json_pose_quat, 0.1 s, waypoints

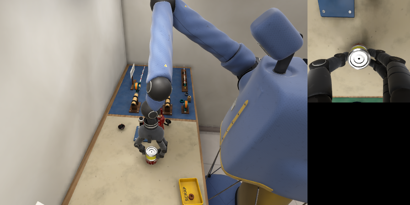R 490 190 57, -1 0 -100, -99 -14 1, 44, tips 0 -35 176, 15 31 178, -15 32 178. Camera 327 718 781, 22 -76 -61, -96 -28 0
{"arm": {"position": [0.490, 0.190, 0.057], "rotation": [0.002, 0.756, -0.655, -0.002], "gripper": 0.044, "thumb": [0.000, -0.035, 0.176], "index": [0.015, 0.031, 0.178], "middle": [-0.015, 0.032, 0.178]}}

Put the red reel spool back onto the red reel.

{"arm": {"position": [0.491, 0.190, 0.115], "gripper": 0.029, "thumb": [0.000, -0.016, 0.171], "index": [0.015, 0.015, 0.174], "middle": [-0.015, 0.017, 0.174]}}
